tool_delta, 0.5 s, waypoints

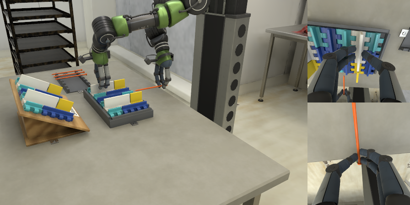R 43 439 1121, 0 100 0, -48 0 88, 0, tips 0 -9 145, 12 9 146, -12 8 146. L -207 404 1037, 0 100 0, -50 0 86, 12, tips 0 15 145, 12 -14 147, -12 -14 147. Base. Camera 482, 0 42 91, 100 -1 0

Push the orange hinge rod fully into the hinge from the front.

R500500500500500500499t500513494i500489495m500487494 L499500465500500500509t500505500i500495500m500495500 B500500500
